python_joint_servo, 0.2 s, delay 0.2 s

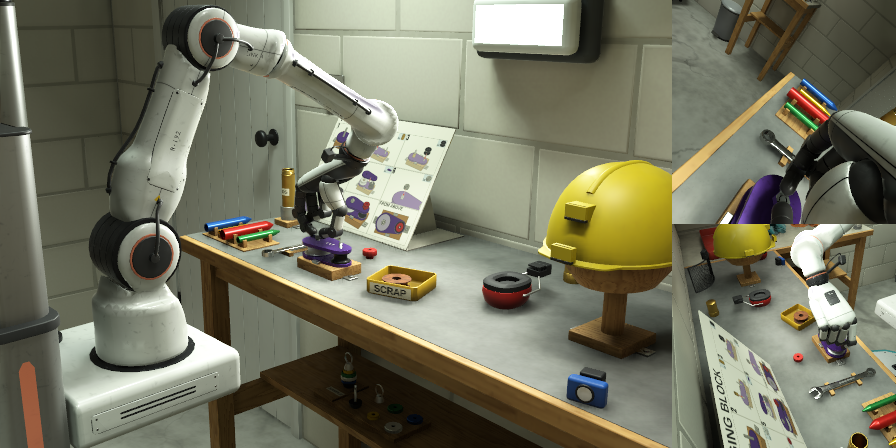R joints 3 17 103 15 83 -137, 542 105 62, -2 -1 -100, -6 100 -1, 1, tips 25 50 154, 26 83 157, 9 63 90, -14 60 80, -31 60 72. Torso joints 457. Base. Camera -511 -1127 533, 64 72 -26, 74 -67 -1
arm.servo_j([0.049, 0.293, 1.801, 0.260, 1.457, -2.384])
arm.gripper.move(0.001)
arm.move_thumb(0.025, 0.050, 0.154)
arm.move_index(0.026, 0.083, 0.157)
arm.move_middle(0.009, 0.063, 0.090)
arm.move_ring(-0.014, 0.060, 0.080)
arm.move_little(-0.031, 0.060, 0.072)
torso.move(0.457)
base.move(0.000, 0.000, 0.000)

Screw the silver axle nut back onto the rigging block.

arm.servo_j([0.032, 0.033, 2.134, 0.587, 0.836, -1.687])
arm.gripper.move(0.000)
arm.move_thumb(0.025, 0.056, 0.151)
arm.move_index(0.027, 0.074, 0.153)
arm.move_middle(0.009, 0.064, 0.089)
arm.move_little(-0.030, 0.059, 0.072)
